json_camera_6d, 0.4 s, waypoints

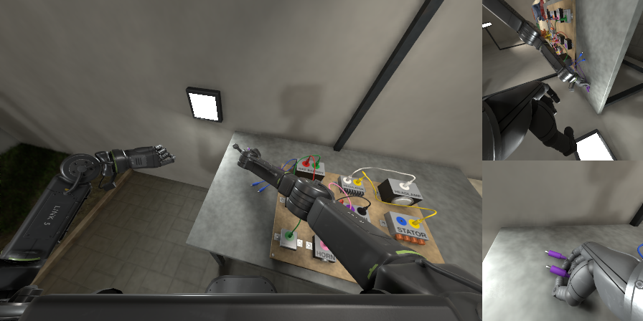R 38 -20 846, -32 23 92, 79 -47 39, 6, tips 15 26 90, 15 53 91, 5 36 63, -8 34 56, -18 33 50. L -259 -21 540, 13 -34 93, -99 -12 9, 32, tips 12 -9 91, 13 -70 92, 6 -37 62, -8 -34 55, -18 -32 50. Base. Head 0 50. Camera 621, 0 -64 -77
{"right": {"position": [0.038, -0.020, 0.846], "rotation": [-0.522, -0.852, 0.027, 0.789, -0.471, 0.395], "gripper": 0.006, "thumb": [0.015, 0.026, 0.090], "index": [0.015, 0.053, 0.091], "middle": [0.005, 0.036, 0.063], "ring": [-0.008, 0.034, 0.056], "little": [-0.018, 0.033, 0.050]}, "left": {"position": [-0.259, -0.021, 0.540], "rotation": [-0.079, 0.932, 0.354, -0.988, -0.120, 0.094], "gripper": 0.032, "thumb": [0.012, -0.009, 0.091], "index": [0.013, -0.070, 0.092], "middle": [0.006, -0.037, 0.062], "ring": [-0.008, -0.034, 0.055], "little": [-0.018, -0.032, 0.050]}, "base": [0.000, 0.000, 0.000], "head": [0.001, 0.873]}

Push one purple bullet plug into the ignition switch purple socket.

{"right": {"position": [0.038, -0.019, 0.846], "rotation": [-0.522, -0.853, 0.027, 0.789, -0.471, 0.395], "gripper": 0.000, "thumb": [0.015, 0.034, 0.088], "index": [0.016, 0.045, 0.089], "middle": [0.005, 0.036, 0.062], "ring": [-0.008, 0.034, 0.055], "little": [-0.018, 0.032, 0.050]}, "left": {"position": [-0.259, -0.021, 0.540], "rotation": [-0.081, 0.931, 0.356, -0.988, -0.121, 0.094], "gripper": 0.031, "thumb": [0.013, -0.009, 0.091], "index": [0.013, -0.070, 0.092], "middle": [0.006, -0.037, 0.062], "ring": [-0.008, -0.034, 0.055], "little": [-0.018, -0.032, 0.050]}, "base": [0.000, 0.000, 0.000], "head": [-0.002, 0.874]}
